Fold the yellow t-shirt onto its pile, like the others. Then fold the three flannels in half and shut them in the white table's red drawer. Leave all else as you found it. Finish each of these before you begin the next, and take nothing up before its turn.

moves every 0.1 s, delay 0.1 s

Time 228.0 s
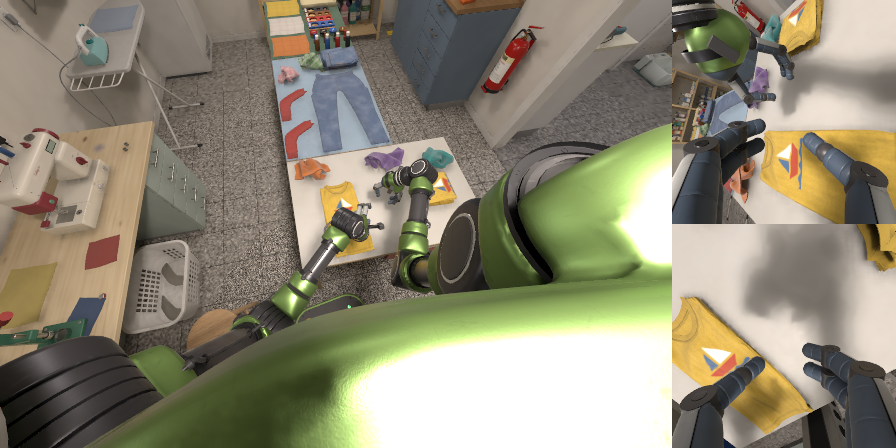C566 R552710373492600503591509460040t500471645i512528646m488528646e551654280 L530696345535558574514575435041t500530645i512472647m488472647e457652245 E480566

L504493511513520508500
L504494510513520508500
L504494509513520509500
L504495508513520509500
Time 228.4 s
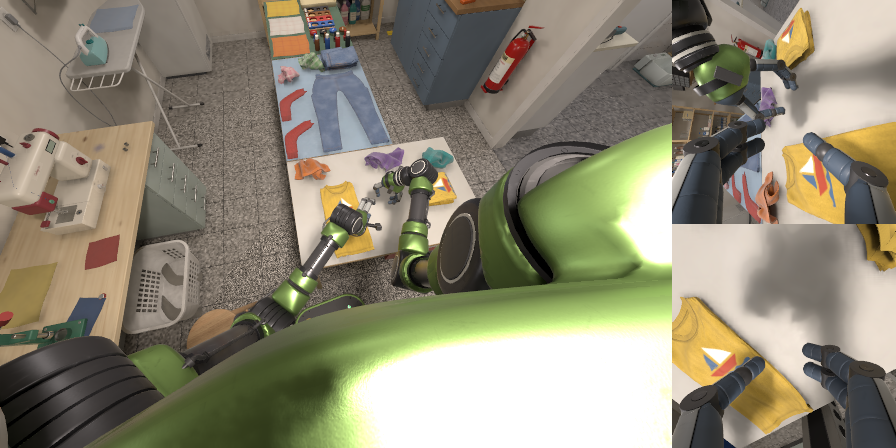C566 R552710373492600503591509460040t500471645i512528646m488528646e551654280 L532693350547551572494584446041t500530645i512472647m488472647e458652247 E480566

L503496507512520510500
L502498506512520510500
L502499505512521511500
L501500504512521511500
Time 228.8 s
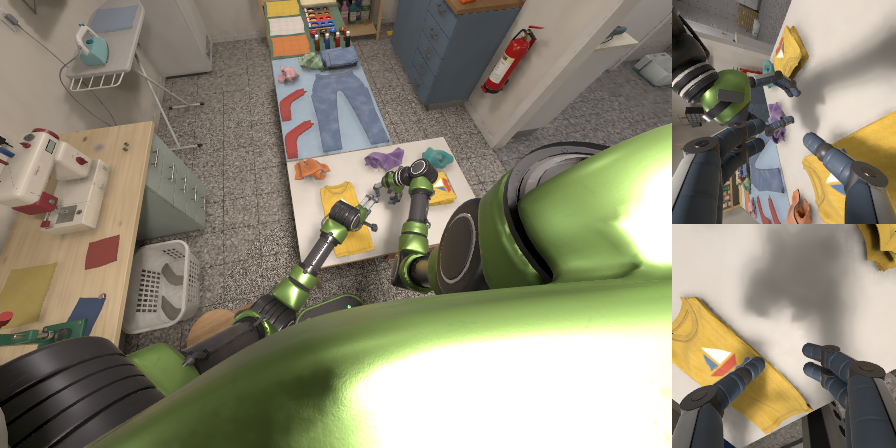C566 R552710373492600503591509460040t500471645i512528646m488528646e551654280 L533692352557547567474588461041t500530645i512472647m488472647e459651249 E480566

L501500504511521511500
L499502503511520512500
L499503503510520512500
R498500498499501500500 L497504502510520513500
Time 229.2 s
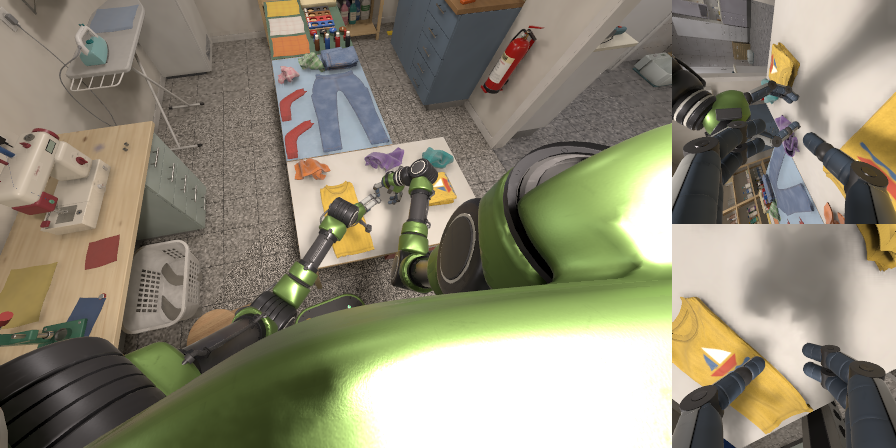C566 R552710373492600503591509460040t500471645i512528646m488528646e551654280 L534692354566546559456588480041t500530645i512472647m488472647e459651251 E480566

R497501498499503499500 L497505501510521513500
R495502497498505499500 L496506501510520513500
R494502497498506498500 L495507500509520513500
R493502496497506498500 L493508500509520513500
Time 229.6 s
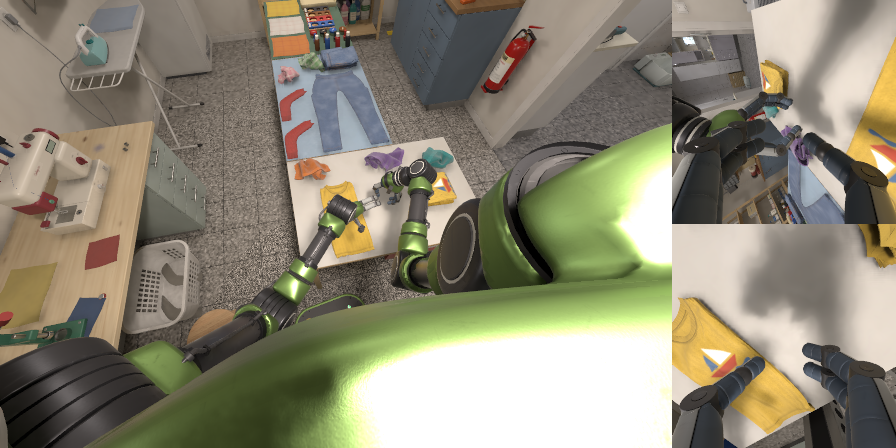C567 R551711373492600502590508457040t500471645i512528646m488528646e551654280 L533694354572550548442581502041t500530645i512472647m488472647e459650253 E480566

R492502496497506498500 L492509500508520514500
R492503496497507499500 L490510500508520514500
R491503496497508499500 L490509500507519514500
R491503496497508499500 L489510500507519514500
